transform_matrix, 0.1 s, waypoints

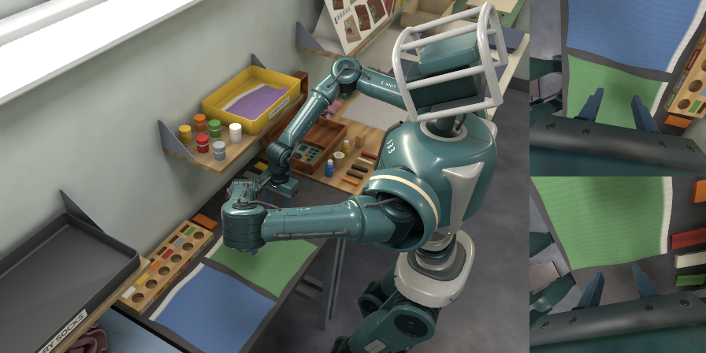R 429 38 909, -1 -1 -100, 100 -1 -1, 50. L 429 221 908, 0 0 -100, 100 0 0, 50. Base. Camera -106 989 1958, 40 -65 -65, -85 -53 0
right matrix: 0.007 1.000 -0.005 0.429 1.000 -0.007 -0.006 0.038 -0.006 -0.005 -1.000 0.909; gripper: 0.050
left matrix: 0.001 1.000 -0.003 0.429 1.000 -0.001 0.004 0.221 0.004 -0.003 -1.000 0.908; gripper: 0.050
base: 0.000 0.000 0.000

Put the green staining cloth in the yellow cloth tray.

right matrix: 0.005 1.000 -0.002 0.434 1.000 -0.005 -0.003 0.039 -0.003 -0.002 -1.000 0.862
left matrix: 0.001 1.000 0.009 0.434 1.000 -0.001 0.008 0.221 0.008 0.009 -1.000 0.862
